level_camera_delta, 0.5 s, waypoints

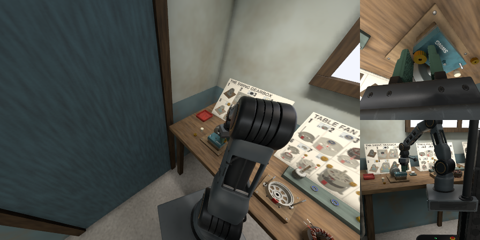R 264 560 440, -1 100 0, -100 -1 -5, 29. Base. Camera 650, 0 68 74, 100 0 0

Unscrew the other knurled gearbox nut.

R500500501500500500471 B500500500
